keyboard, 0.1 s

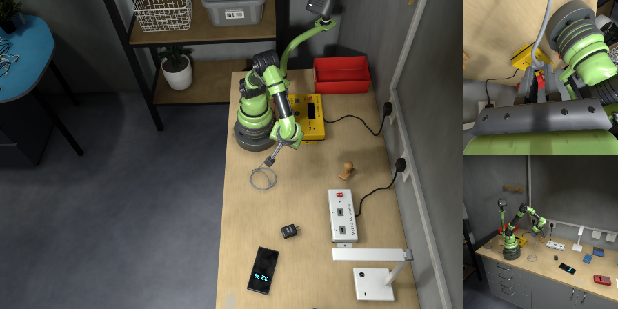R 70 1040 768, -5 87 49, -90 -26 36, 14. Camera 1265, -8 82 57, 100 10 0

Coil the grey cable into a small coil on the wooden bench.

> a6 f17 w1 i1 q10 j3 x14
